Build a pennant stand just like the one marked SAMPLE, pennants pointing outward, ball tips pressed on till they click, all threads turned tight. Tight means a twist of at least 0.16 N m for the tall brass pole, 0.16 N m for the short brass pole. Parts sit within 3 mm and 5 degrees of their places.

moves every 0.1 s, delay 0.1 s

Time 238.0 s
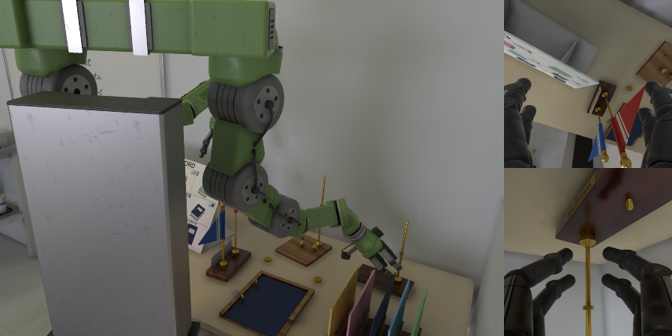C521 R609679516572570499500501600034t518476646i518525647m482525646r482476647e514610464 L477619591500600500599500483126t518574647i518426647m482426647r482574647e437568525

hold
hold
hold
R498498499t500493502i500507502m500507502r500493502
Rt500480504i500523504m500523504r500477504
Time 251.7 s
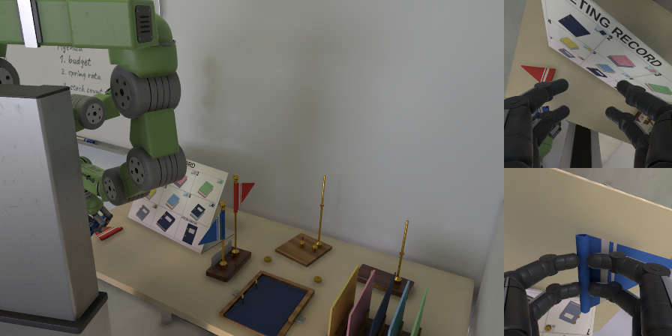C521 R370675560503595530402497518007t518484631i518507630m482507630r482484630e422604490 L412614610500600500600500490052t518539647i518471647m482471647r482529647e378571544

R531467491512479477500 L482495495499497501500t500488500
R532466491511480476500t500506497m500492496 L481496496500497501500t500497499i500508498m500508498r500492498
R533467490510480475500 L481497496500496500500t500490496i500518494m500518494r500482494
R534467489509481474500 L481497495500496500500t500497499i500502499m500502499r500497499e489497494
R535467488508482472500e522502480 L481497495500496500500t500498501i500494502m500494502r500506502
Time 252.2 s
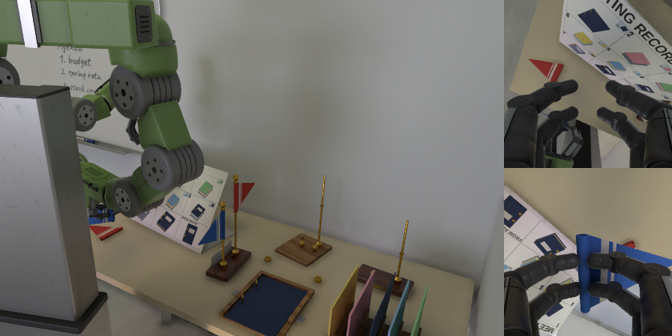C521 R387657557522581554408535484007t518484631i518507630m482507630r482484630e433605477 L403612608500600500600500496024t518525645i518484644m482484644r482516644e372572541

R536467488507483471500 L481498495500497500500
R537467488505484471500 L481500496499497501500e490498495
R537465490504485470500 L481500496499497501500i500498500m500498500r500502500e490494494
R538466491503486469500 L481501496500496500500e490497494
R538466494502487469500 L480503495500496500500
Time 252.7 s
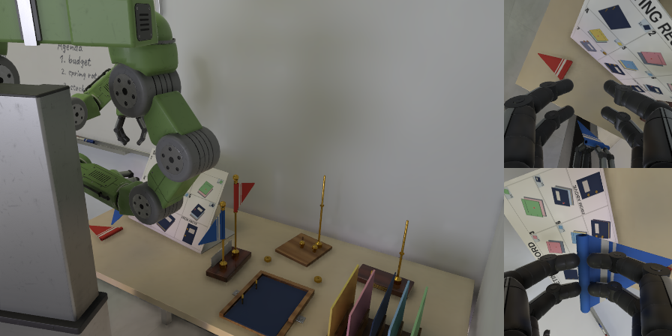C521 R406639553538559571443576467007t518484631i518507630m482507630r482484630e446604467 L393612606500600500600500502034t518525647i518475647m482475647r482525647e367570537

R537466496501488468500 L480502496500496500500
R536466500499490468500e517499486 L481503496500497501500
R536466504498491467500e514506487 L481503496500497501500e496501498
R535467509496492467500 L481504496500497500500e491504495
R534468513495493467500 L481504496500496500500e491505495
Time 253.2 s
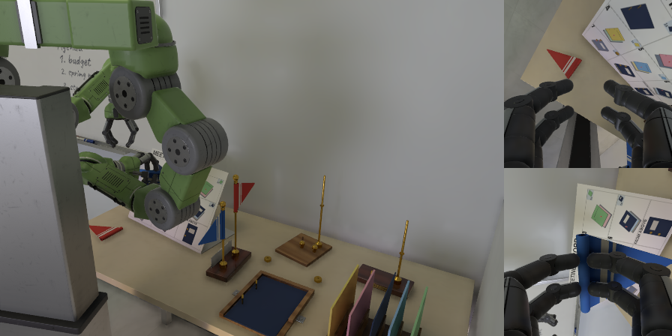C521 R425621554548535580498592461007t518484631i518507630m482507630r482484630e456603459 L383614604500600500600500509034t518525647i518475646m482475646r482525646e362572533

R533469517494494468500 L483504496500497500500
R533471520493495468500 L484505495500497500500
R533473523491496468500 L485505496500497500500
R533476525489497468500 L486504497
R534479526488498469500 L488503497500498500500
